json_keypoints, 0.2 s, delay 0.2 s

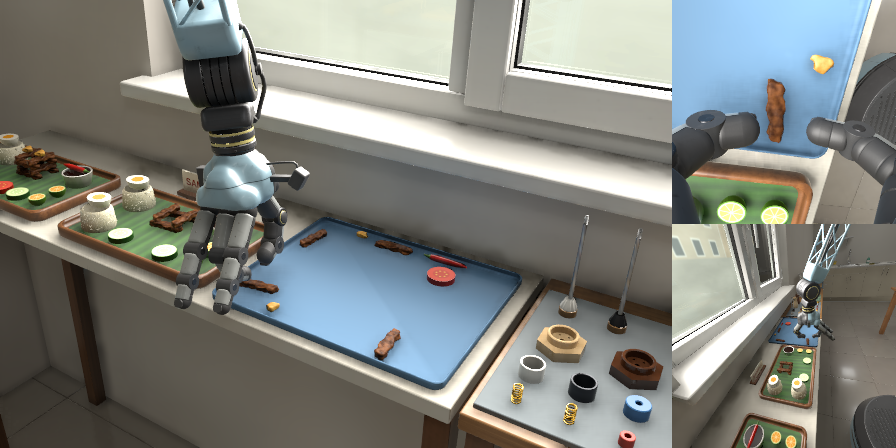R 626 -222 840, -4 -16 -99, -100 -2 4, 35, tips 0 -31 158, 30 124 157, 0 28 160, -30 124 157. Camera -68 -688 1336, 80 39 -45, 45 -89 2
{"arm": {"points": [630.1, -202.2, 958.4, 652.9, -221.0, 838.9, 598.2, -222.3, 841.2], "thumb": [0.0, -30.6, 158.3], "index": [30.3, 124.4, 157.4], "middle": [0.0, 27.5, 160.4], "ring": [-30.3, 124.2, 157.0]}}

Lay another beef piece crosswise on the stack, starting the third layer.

{"arm": {"points": [636.6, -201.5, 959.2, 660.1, -220.2, 839.9, 606.1, -221.5, 841.7], "thumb": [0.0, -29.6, 158.1], "index": [30.3, 123.7, 157.4], "middle": [0.0, 27.5, 160.3], "ring": [-30.3, 124.0, 157.4]}}
